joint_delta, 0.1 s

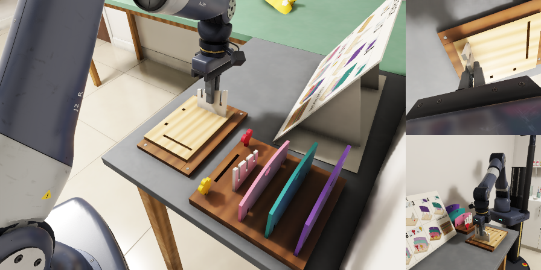R joints -28 54 63 1 71 -82, 531 254 62, -12 -5 -99, -93 -33 13, 6. Torso joints 466. Camera 201 -254 516, 36 62 -70, 83 -55 -6

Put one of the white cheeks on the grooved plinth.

R496477548492436507494
